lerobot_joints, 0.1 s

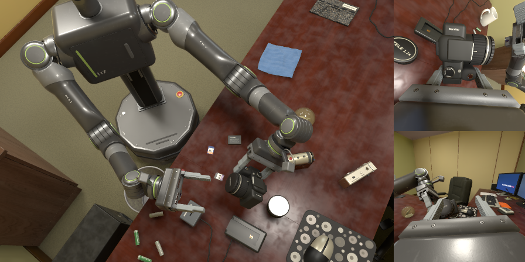R joints 60 -12 60 71 -43 113, 726 168 249, 46 88 13, 87 -47 13, 78. L joints 61 38 51 76 -103 162, 693 312 156, 20 -70 -68, -50 -67 55, 69. Torso joints 532. Camera 891 199 1008, -42 1 -91, 29 95 -13
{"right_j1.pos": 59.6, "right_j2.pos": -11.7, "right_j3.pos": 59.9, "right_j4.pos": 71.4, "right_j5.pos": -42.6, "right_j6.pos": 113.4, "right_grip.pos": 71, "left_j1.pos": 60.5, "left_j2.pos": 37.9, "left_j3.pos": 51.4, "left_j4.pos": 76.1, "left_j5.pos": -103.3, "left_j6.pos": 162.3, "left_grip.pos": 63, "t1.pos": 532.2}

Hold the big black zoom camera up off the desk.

{"right_j1.pos": 58.8, "right_j2.pos": -12.6, "right_j3.pos": 59.7, "right_j4.pos": 71.8, "right_j5.pos": -39.3, "right_j6.pos": 114.0, "right_grip.pos": 71, "left_j1.pos": 64.4, "left_j2.pos": 34.1, "left_j3.pos": 44.8, "left_j4.pos": 74.9, "left_j5.pos": -99.8, "left_j6.pos": 163.0, "left_grip.pos": 50, "t1.pos": 532.4}
